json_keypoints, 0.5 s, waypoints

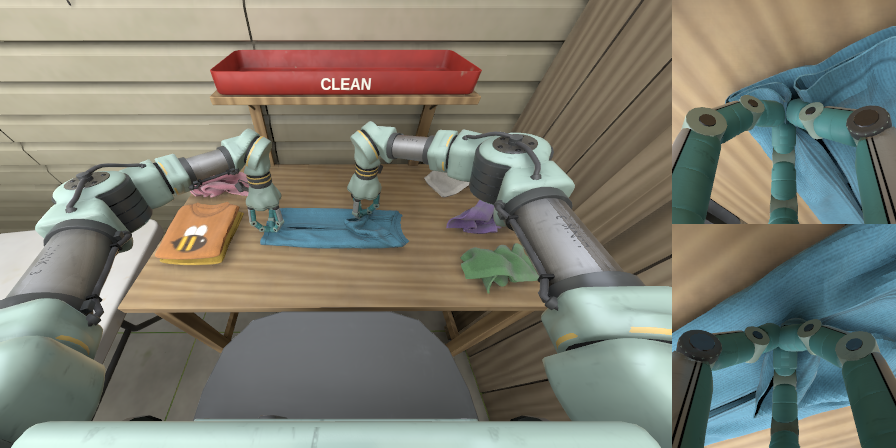R 601 -80 34, 0 0 -100, -88 -47 1, 0, tips 0 -9 143, 5 0 141, -5 4 142. L 545 197 27, -18 0 -98, 98 0 -18, 1, tips 0 10 143, 6 -3 142, -7 -4 142. Base. Head 0 48. Camera 106 1 540, 66 0 -75, 0 -100 0
{"right": {"points": [601.9, -79.5, 153.6, 610.3, -75.1, 33.5, 592.6, -84.4, 33.6], "thumb": [0.0, -9.4, 143.2], "index": [4.6, -0.1, 141.2], "middle": [-5.0, 3.9, 142.0]}, "left": {"points": [566.3, 196.6, 145.5, 555.0, 197.0, 25.6, 534.6, 197.0, 29.3], "thumb": [0.0, 9.6, 143.3], "index": [6.4, -3.4, 141.6], "middle": [-7.0, -4.2, 142.0]}, "base": [0.0, 0.0, 0.000], "head": [0.000, 0.838]}

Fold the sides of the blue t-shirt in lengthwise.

{"right": {"points": [604.4, -79.5, 154.6, 624.2, -69.1, 34.5, 583.7, -90.6, 34.7], "thumb": [0.0, -21.1, 146.3], "index": [18.0, 10.2, 146.4], "middle": [-18.3, 10.4, 146.3]}, "left": {"points": [570.2, 196.6, 147.4, 570.3, 196.9, 25.4, 527.1, 197.0, 33.3], "thumb": [0.0, 21.0, 146.1], "index": [17.9, -10.5, 146.4], "middle": [-18.1, -11.0, 146.6]}}
